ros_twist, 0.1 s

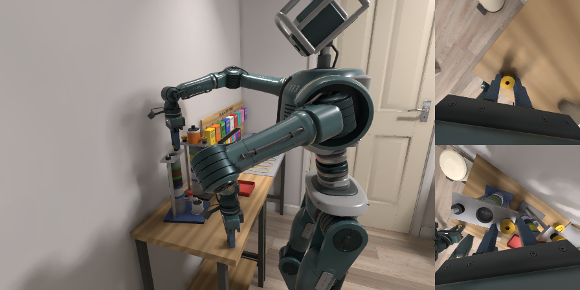R 572 -88 296, 0 0 -100, 55 -84 1, 44. L 319 135 16, -1 -1 -100, 30 -95 0, 27. Base. Camera 209 846 608, 18 -93 -31, -98 -18 -5

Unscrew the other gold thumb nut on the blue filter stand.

right_twist: {linear: {x: 0.000, y: 0.000, z: 0.000}, angular: {x: 0.00, y: 0.00, z: 0.00}}
right_gripper: {position: 0.018}
left_twist: {linear: {x: 0.000, y: 0.000, z: 0.000}, angular: {x: 0.00, y: 0.00, z: 0.00}}
left_gripper: {position: 0.018}
cmd_vel: {linear: {x: 0.000, y: 0.000}, angular: {z: 0.00}}
